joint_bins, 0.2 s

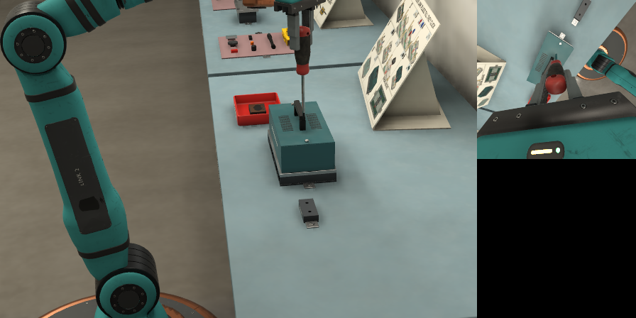R joints 14 -15 93 0 102 -126, 468 -100 307, 0 0 -100, -92 -38 0, 31. Base. Camera -269 -1447 782, 36 83 -43, 91 -42 -5

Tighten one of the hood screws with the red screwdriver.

130 126 135 128 122 114 50 128 128 128
